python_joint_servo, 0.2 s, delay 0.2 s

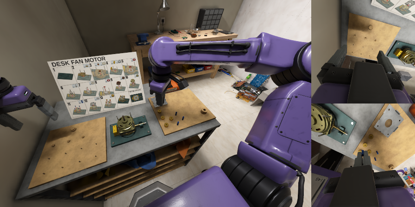R joints 153 42 49 112 -17 -102 42, 420 -180 147, 0 -1 -100, 65 -76 1, 7. L joints 170 13 6 97 12 -88 34, 478 269 178, 0 0 -100, 0 -100 0, 94. Torso joints 610. Base. Head -23 46. Camera 124 -31 478, 64 -27 -72, -39 -92 0
right.servo_j([2.668, 0.739, 0.859, 1.958, -0.292, -1.772, 0.731])
right.gripper.move(0.007)
left.servo_j([2.959, 0.222, 0.109, 1.690, 0.206, -1.544, 0.591])
left.gripper.move(0.094)
torso.move(0.610)
base.move(0.000, 0.000, 0.000)
head.move(-0.401, 0.801)

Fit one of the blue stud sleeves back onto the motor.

right.servo_j([2.614, 0.452, 1.012, 1.911, -0.211, -1.624, 0.861])
right.gripper.move(0.000)
